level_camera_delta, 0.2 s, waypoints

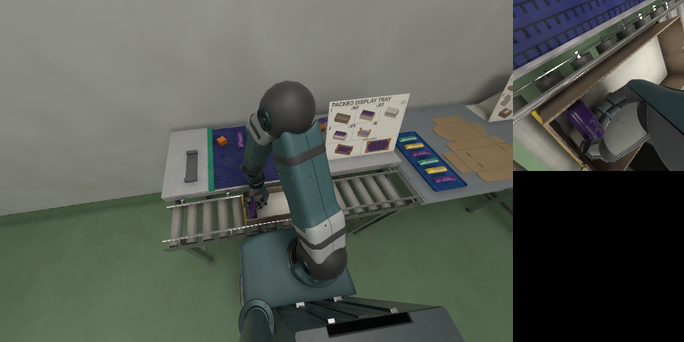R -15 750 316, -44 79 -43, 83 54 13, 32, tips 14 22 124, 21 69 125, 4 69 126. Base. Head -7 56. Camera 1610, 0 83 56, 100 0 0

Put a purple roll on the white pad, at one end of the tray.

R503491500500501500511t500493500i500508500m500509500 B500500500
